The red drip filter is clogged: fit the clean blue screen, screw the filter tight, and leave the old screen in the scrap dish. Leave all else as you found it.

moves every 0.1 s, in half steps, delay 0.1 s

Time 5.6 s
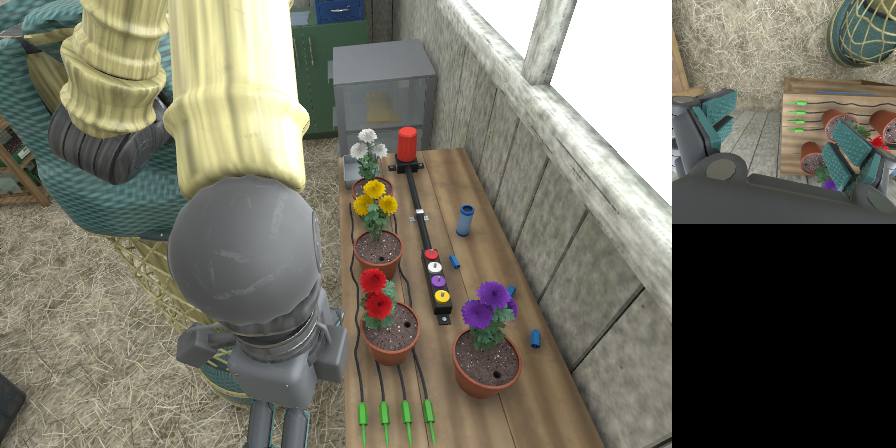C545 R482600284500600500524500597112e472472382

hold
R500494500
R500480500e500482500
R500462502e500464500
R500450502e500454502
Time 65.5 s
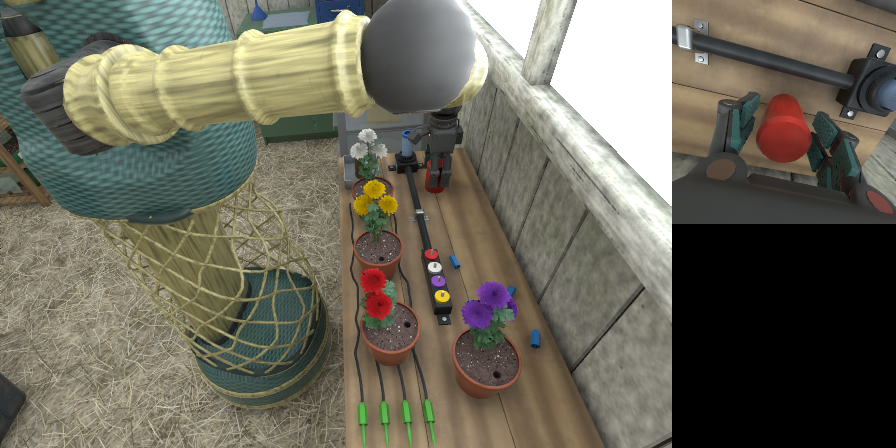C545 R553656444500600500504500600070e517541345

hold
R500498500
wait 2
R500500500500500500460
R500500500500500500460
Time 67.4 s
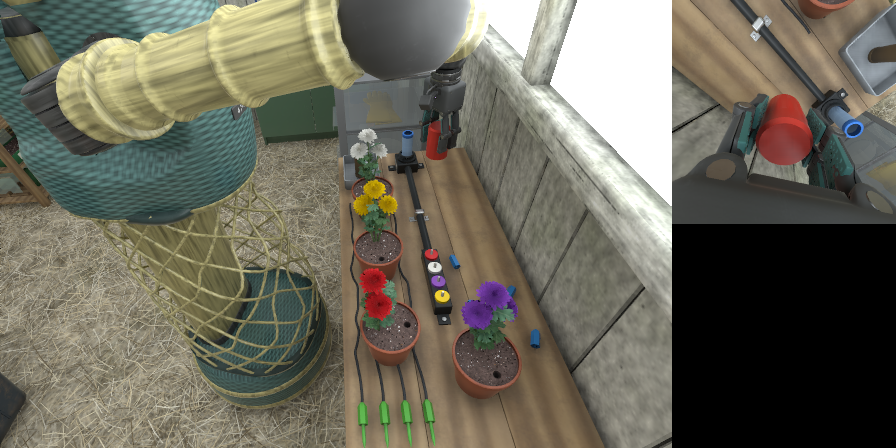C545 R550626447500600500437500578051e512527342

R451468578500434500500
R453486571500446500500
R460492559500458500500
R471496542500468500500
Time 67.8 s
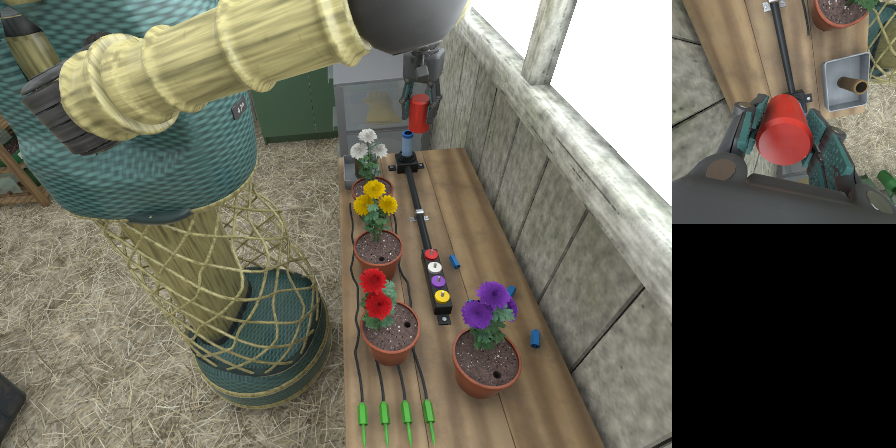C545 R541619462500600500410500544051e515526350

R482502527500478500500
R491506513500488500500
hold
hold
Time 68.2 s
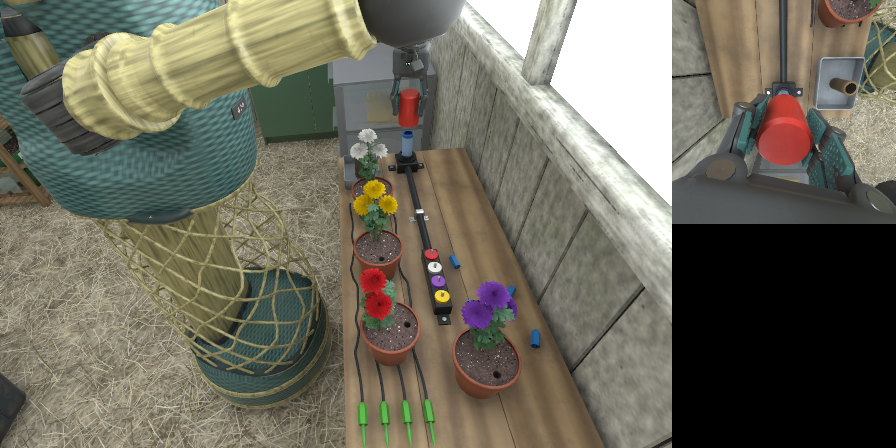C545 R537619468500600500404500528051e516527355

hold
R500520502
R500544502
R500564502
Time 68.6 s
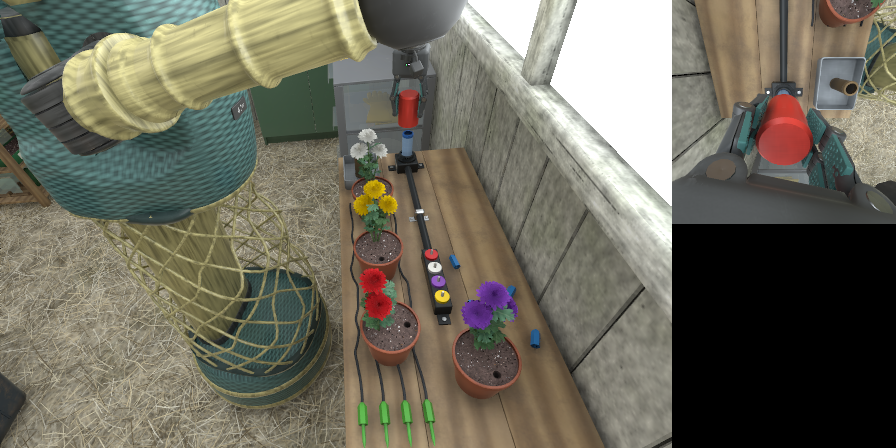C545 R537621468500600500404500528051e517528355

R500572502502498500500
R500566500
R500554500500500500500
R500538500
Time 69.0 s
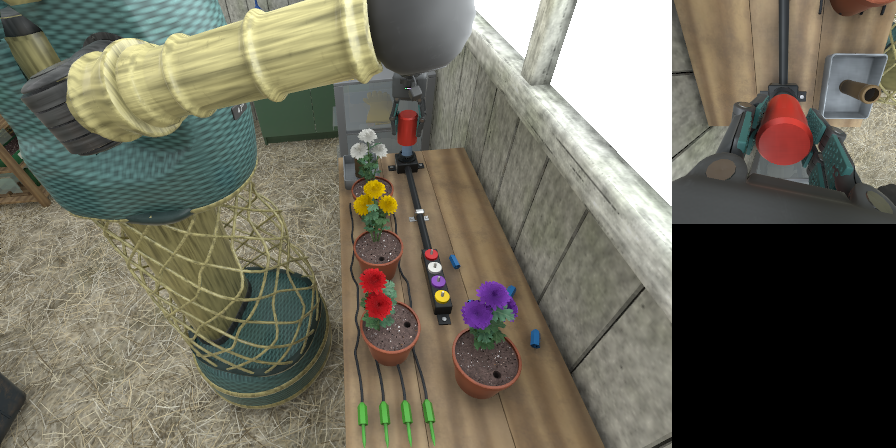C545 R537635468500600500404500527051e519536357

R500524502
R500510500
hold
hold
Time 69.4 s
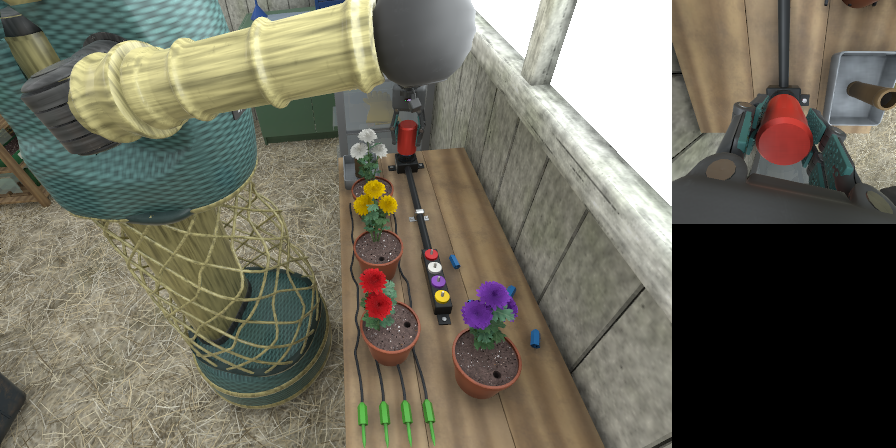C545 R537641468500600500404500527051e520539358

hold
hold
R500504500
R502506500
R502510500
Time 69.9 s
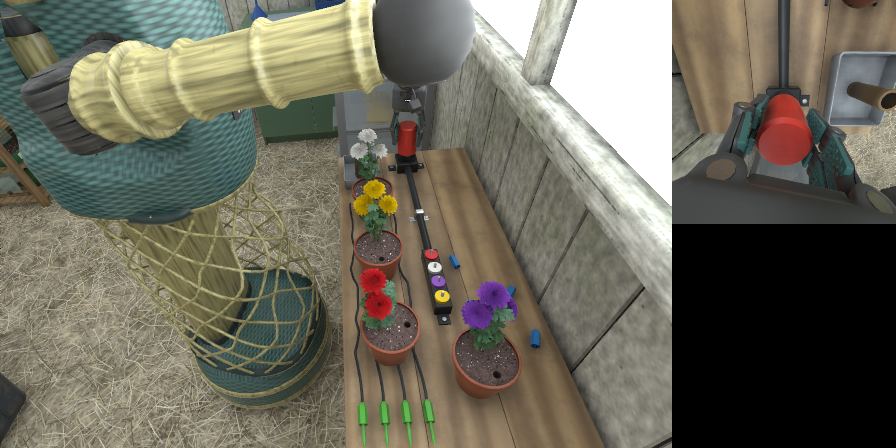C545 R537642468500600500404500527051e520540358

R500512500
R498512502
R500508502
R500504500
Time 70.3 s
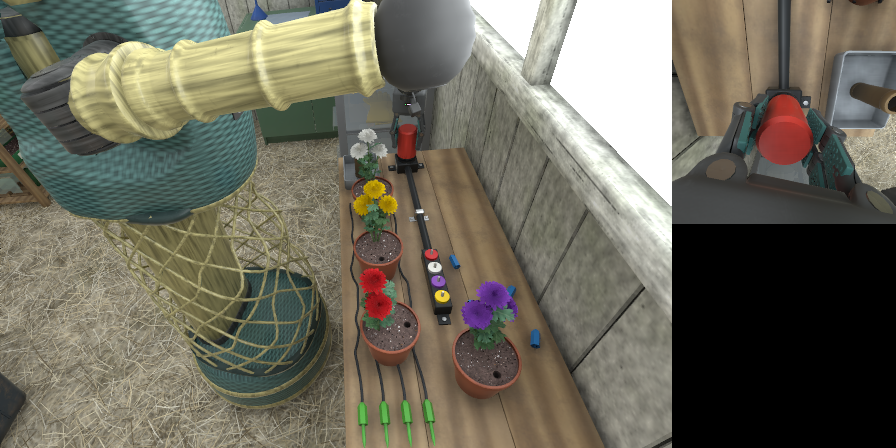C545 R537644468500600500404500527051e520541359

R500504500
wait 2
R500504500500542500500
R500504500500584500500
R500504500500600500500
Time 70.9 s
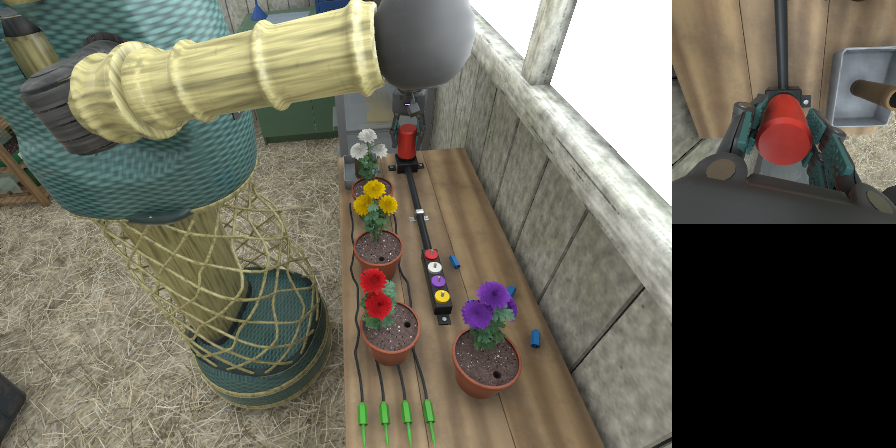C545 R537644468500600500408500538051e520540359

R500504500500602500500
R500504500500604500500
R500504500500604500500
R500504500500606502500
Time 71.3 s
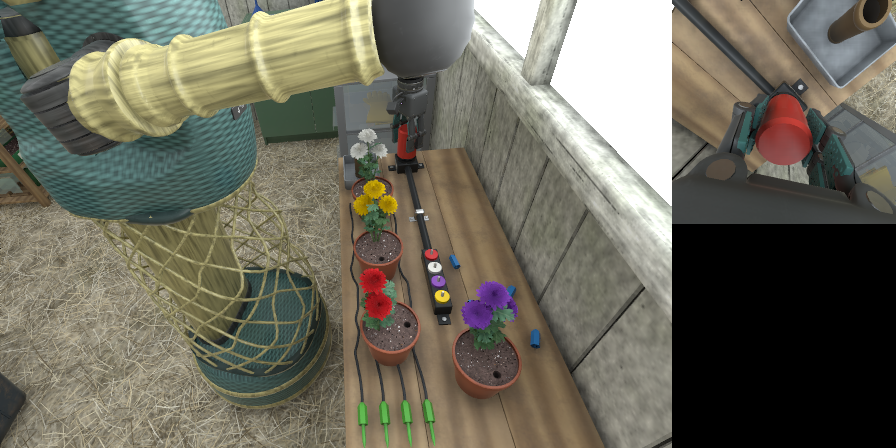C545 R537644468500600500468500595051e520536361

R500504500500606502500
R500504500500606502500
R500504498500608502500
R500504498500608502500
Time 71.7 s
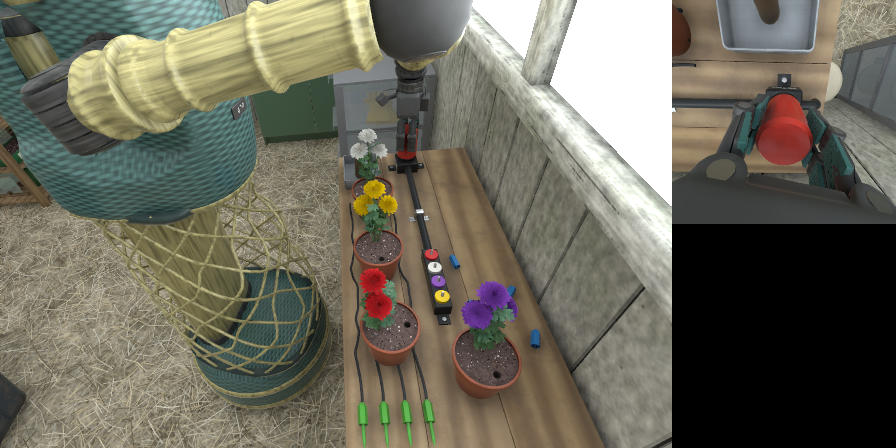C545 R537645468500600500535500594051e520533363

R500504500500606502500
R500504500500606502500
R500504500500608502500
R500504498500608502500
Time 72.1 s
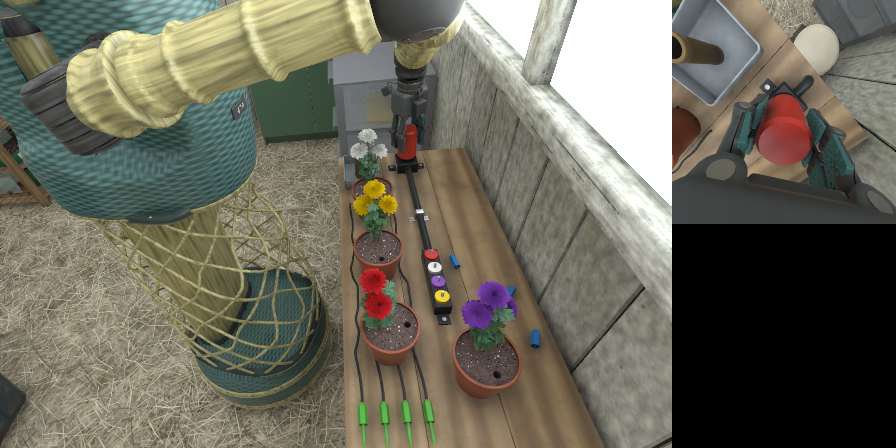C545 R537645468500600500595500531051e519527366

R500504498500606502500
R500504498500606502500
R500504498500606502500e494470524
R500504498500608502500
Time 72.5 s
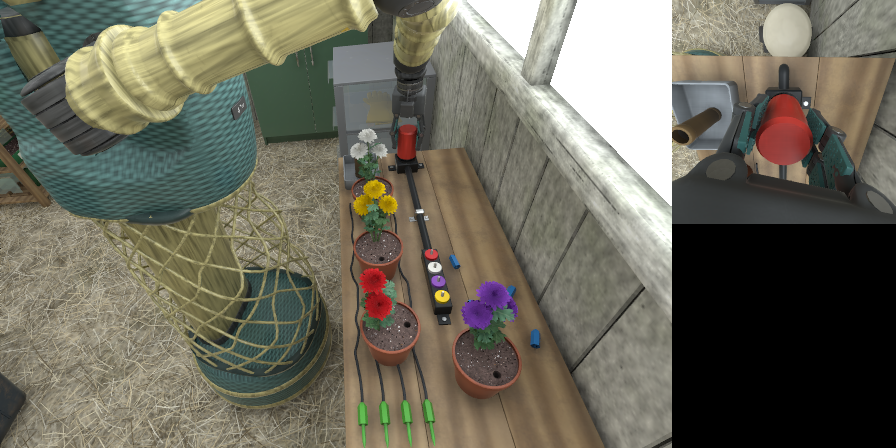C545 R537645468501600500593499464051e517522369

R500504498500608502500
R500504498502606504500e490468527
R500504498502608504500
R500504498502610502500
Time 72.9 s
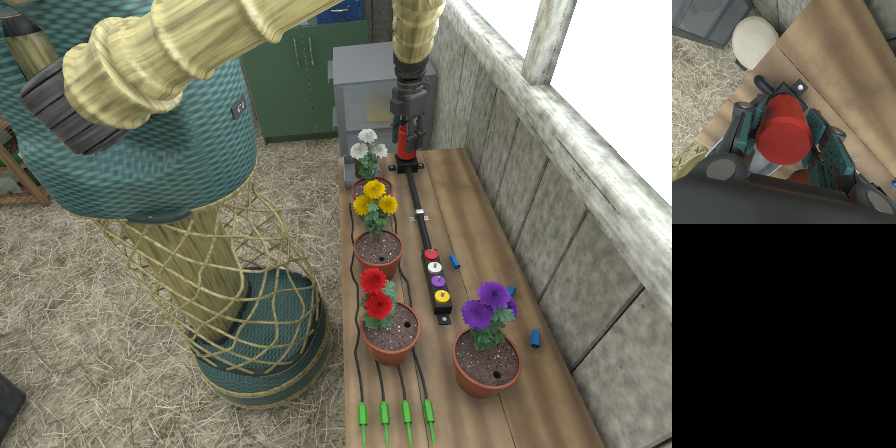C545 R537645468501600499540499408051e515514376

R500504498500612502500
R500504498500612502500
R500504498500612500500
R500506498500612500500e474454560
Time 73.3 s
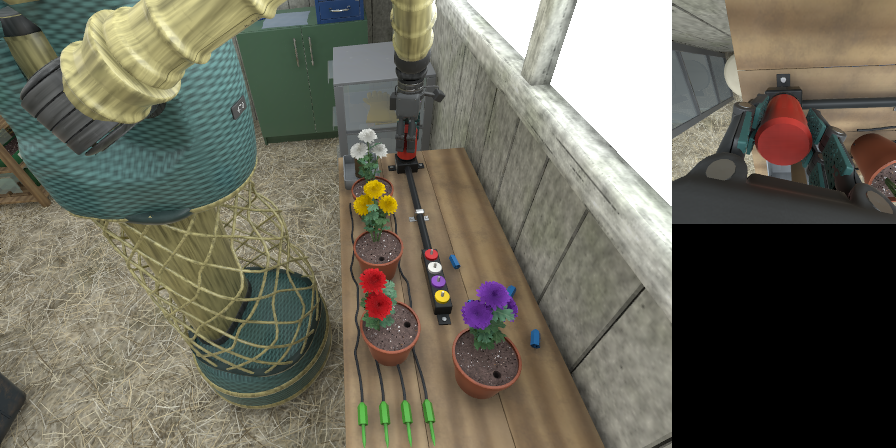C545 R537645468500600500459500409051e512506384

R500506498500612500500
R500506498498610500500
R500506498498604502500
R500506498498598502500
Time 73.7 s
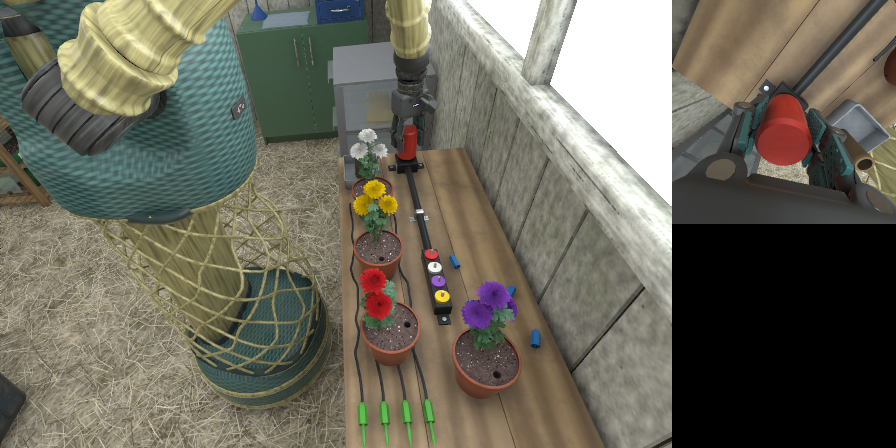C545 R537645468500600501405500468051e506496396

R500506498498576502500e483484545
R500506498498540502500
R500506498498512502500
hold
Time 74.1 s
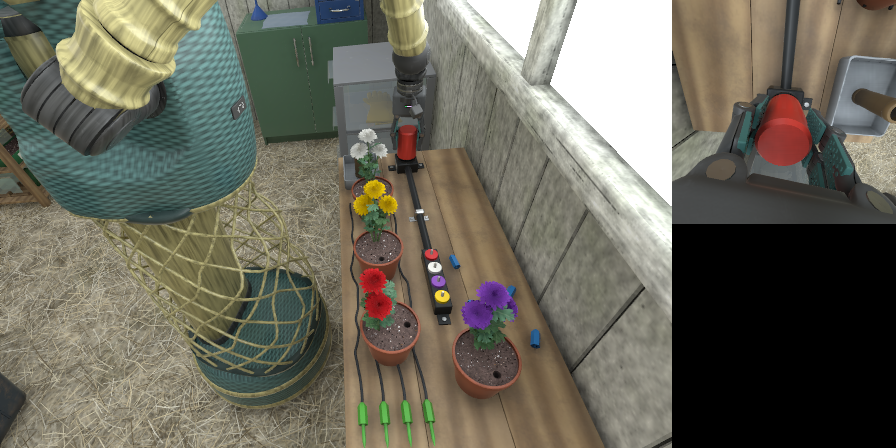C545 R537645468501600501402501522051e502491405

hold
R500500500500500500500
hold
hold
hold
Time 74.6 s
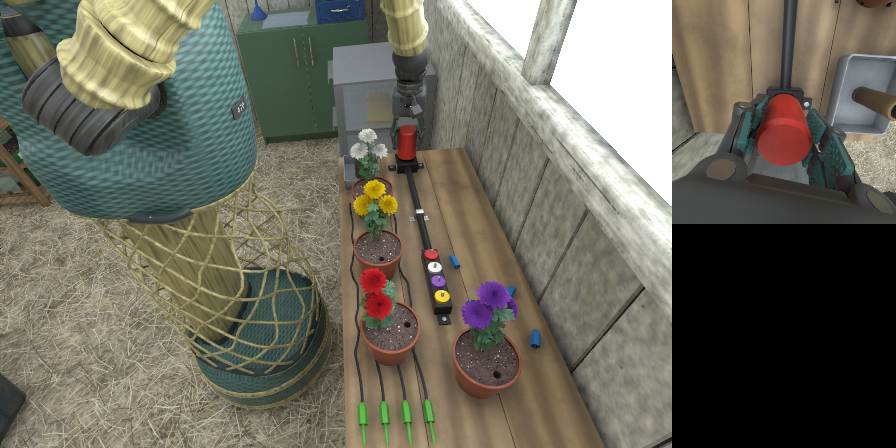C545 R537645468501600501402501522051e502491405

R500500500500500500515
hold
hold
hold
R500500500500486502500
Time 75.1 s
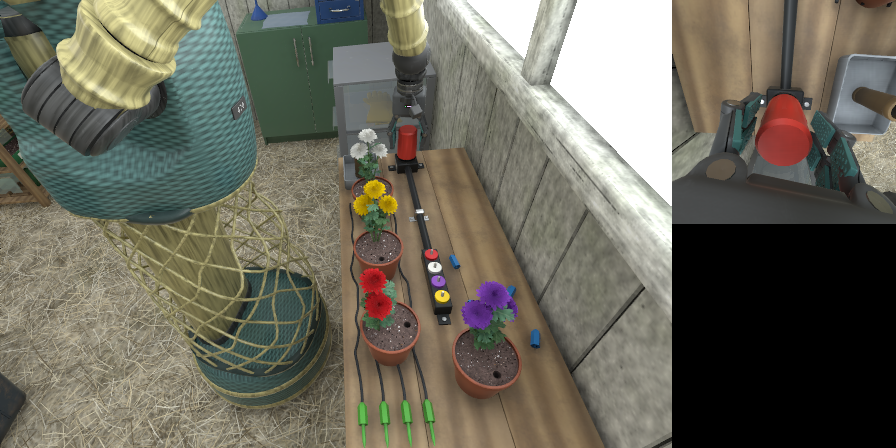C545 R537645468501600501402501522066e502491405

R500502500498446502500
R500504498498410500500
R500504498500396500500
R500502500502394500500
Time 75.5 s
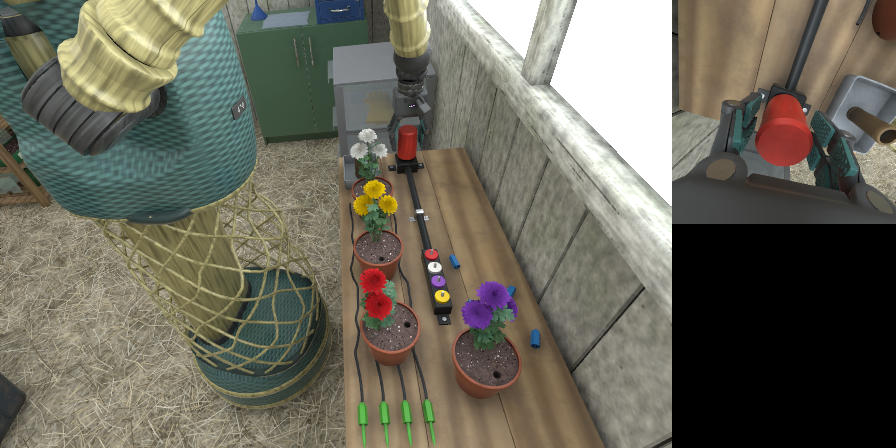C545 R537645468500600500401500485066e506495398

R500500500502394498500e526542444
R500500500500394498500
R498500502500392498500
R500500502500392500500
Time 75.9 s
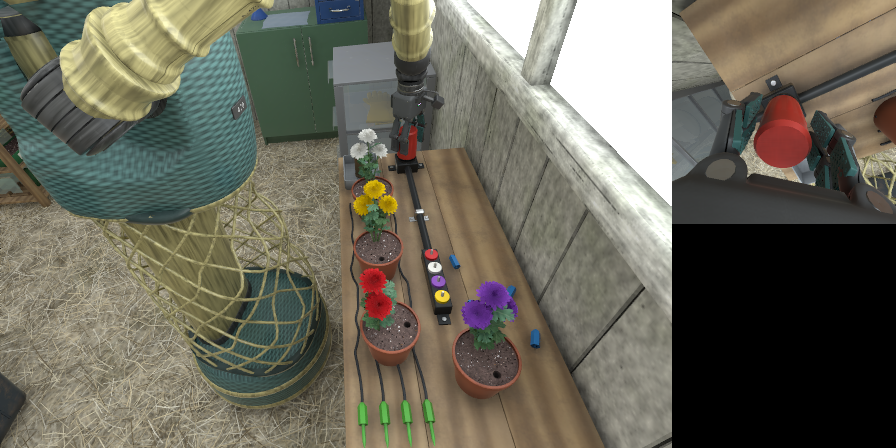C545 R537645468500600500441500419066e512505385

R500500500500394500500
R500500500500394500500e514538465
R498500500500394500500
R500500500500394498500
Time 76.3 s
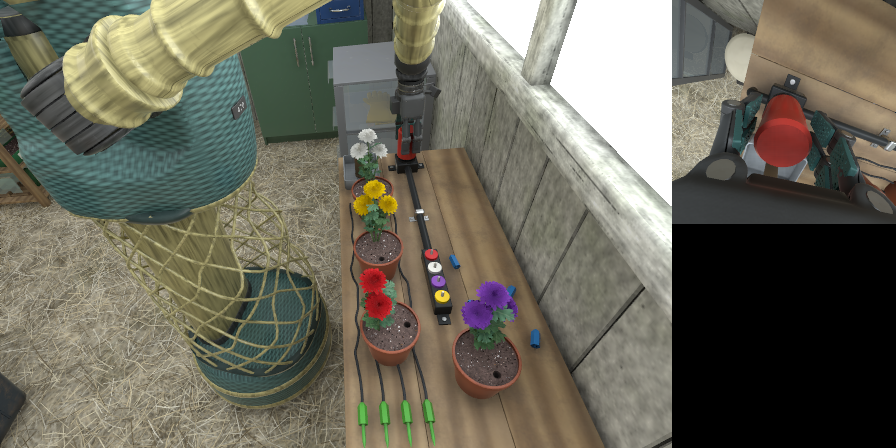C545 R537645468500600500528500404066e516516374

R500500500502392500500
R500500500502392500500
R500502500500394500500
R500500502500394498500e505524486
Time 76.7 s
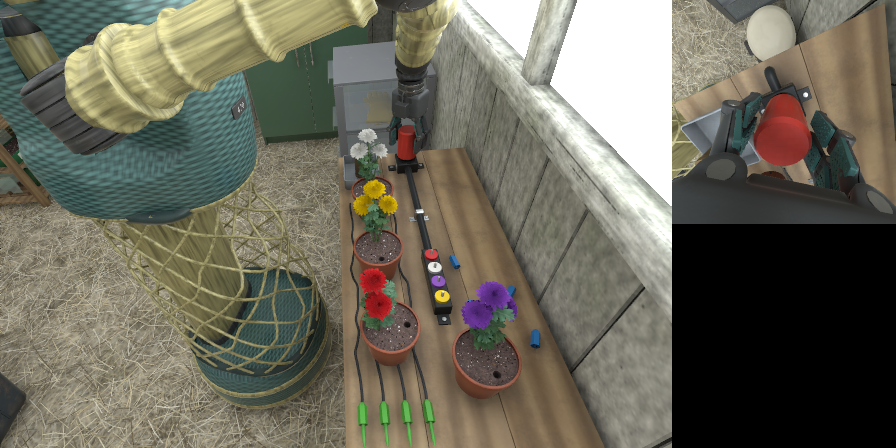C545 R537646468500600500589500454066e518524368

R500500502500396498500
R498500500500398500500
R498500500500398500500
R500500500500398498500
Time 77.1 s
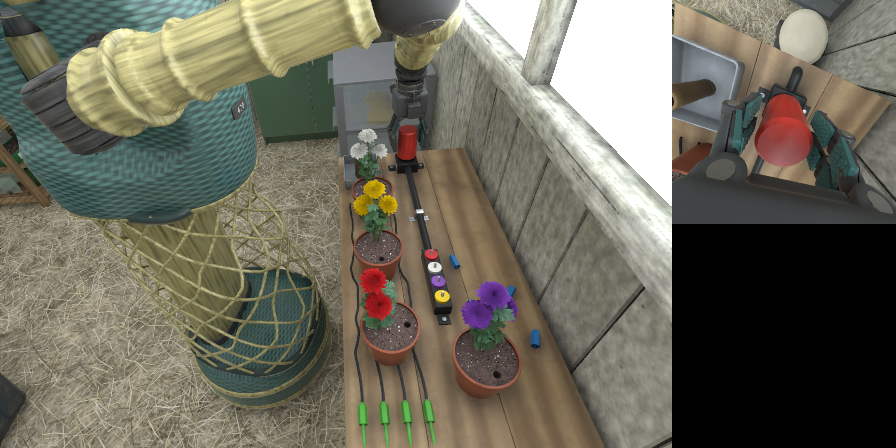C545 R537646468500600500598500520066e519528366

R500500502500398500500
R500500500500404500500
R500500500500436500500
R498500500500476500500
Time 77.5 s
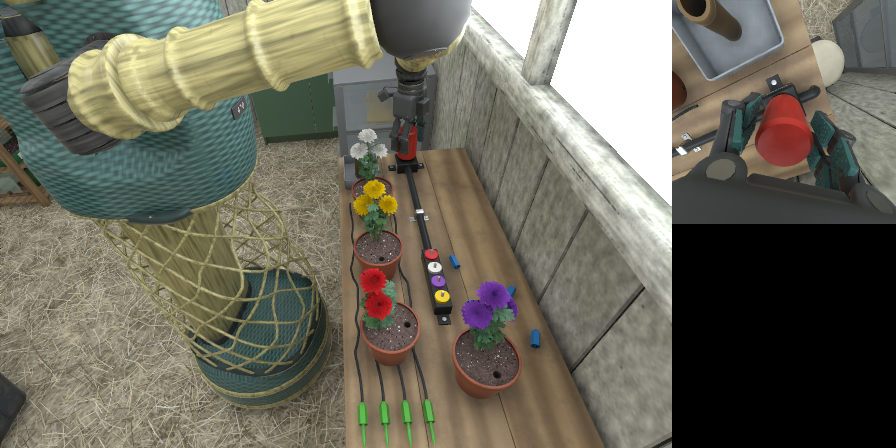C545 R537646468500600500553500585066e520534362

hold
hold
R500500500500500500460
R500500500500500500460
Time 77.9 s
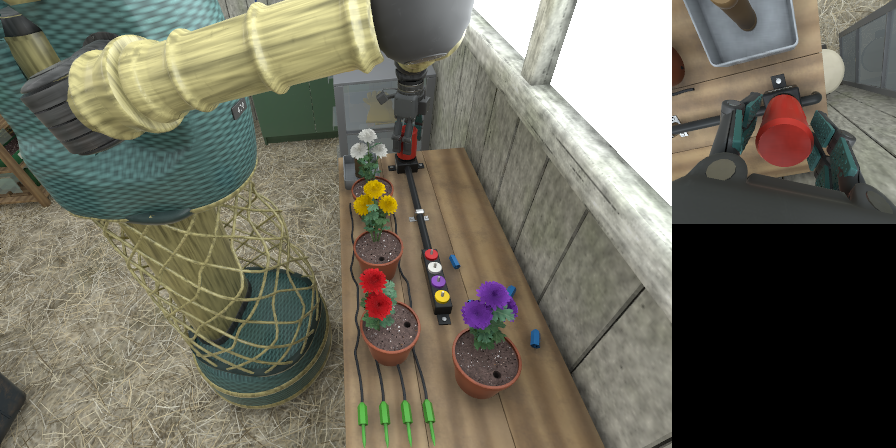C545 R537646468500600500549500587066e520534362

R500500500500500500460
R500500500500500500490
R500500500500506500490
R500500500500538500490
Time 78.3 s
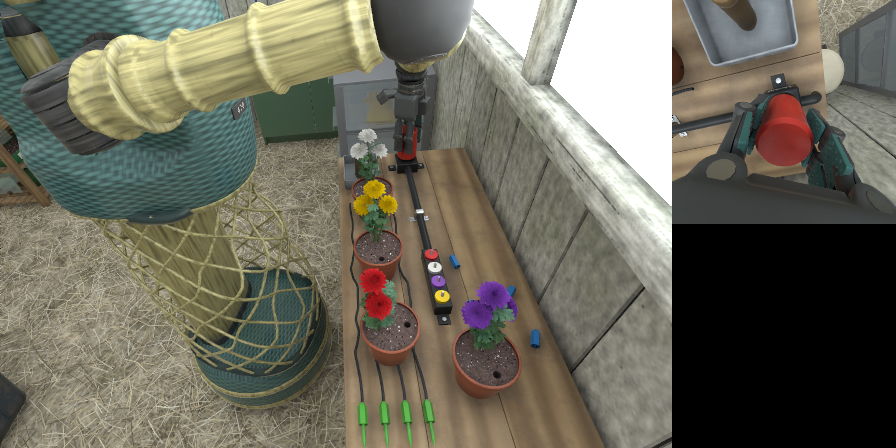C545 R537646468500600500548500587049e520534362

R500500500500576500500
R500500500500596500500
R500500500500602500500
R500500500500604502500
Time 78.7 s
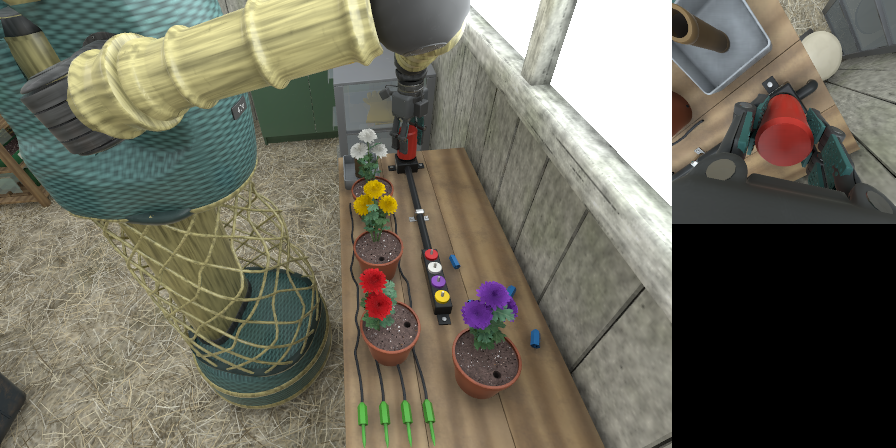C545 R537646468500600500583500555049e519531364

R500500500500604502500e495472518
R500500500500606502500
R500500500500608502500
R500500500500606502500
